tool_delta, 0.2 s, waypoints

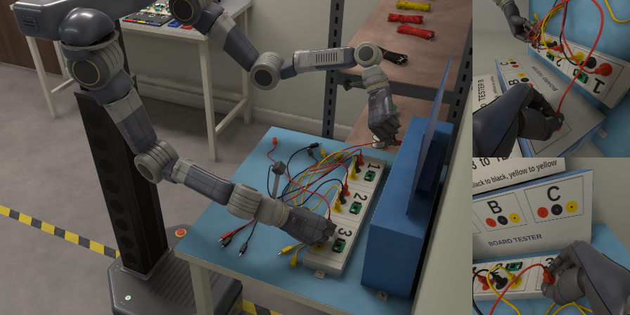R 180 846 861, 52 65 55, 74 -3 -67, 9, tips 15 30 124, 16 64 126, 6 44 74, -10 40 66, -21 39 59. L 398 754 1083, 66 72 -21, 53 -25 81, 0, tips 30 -44 121, 16 -61 125, 7 -44 66, -10 -42 59, -21 -41 53. Base. Camera 896, -3 59 81, 100 5 0

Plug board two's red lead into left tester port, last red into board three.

R498503502500500500500t500499500i500500500m500500500r500500500l500500500 L503497504499498499500t499501500i500499500m500500501r500500501l500501501 B500500500
